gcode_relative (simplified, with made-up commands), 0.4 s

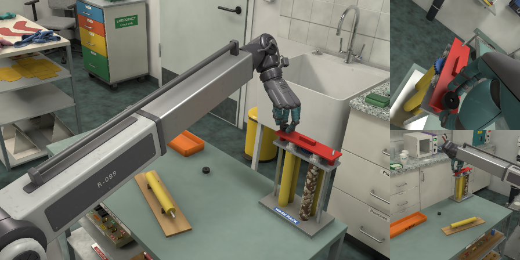R 808 235 276, 1 0 -100, 16 -99 0, 32, tips 15 24 122, 24 71 123, 7 71 123, -8 31 79, -18 32 70. Base. Camera 147 -568 818, 37 79 -49, 91 -41 2

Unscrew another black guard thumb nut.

G91 G1 X0.7 Y-0.5 Z-1.4 A0.0 B0.0 C1.5 S7.5
M100 (thumb) 0.1 4.1 0.1
M100 (index) 0.0 -8.8 -0.4
M100 (middle) 0.0 -8.2 0.0
